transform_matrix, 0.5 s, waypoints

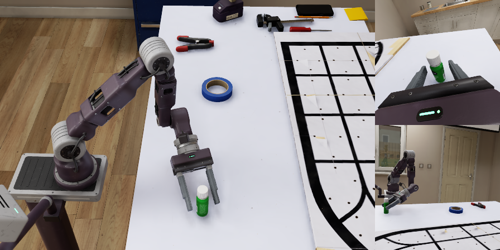R 474 -82 51, 29 -83 -47, -95 -33 0, 66. Camera 471 -811 1073, -4 71 -70, 100 4 -1
matrix: 0.151 -0.946 0.288 0.474 -0.444 -0.325 -0.835 -0.082 0.883 -0.001 -0.469 0.051; gripper: 0.066

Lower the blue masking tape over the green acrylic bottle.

matrix: 0.152 -0.945 0.288 0.468 -0.445 -0.326 -0.834 -0.066 0.883 -0.002 -0.470 0.106
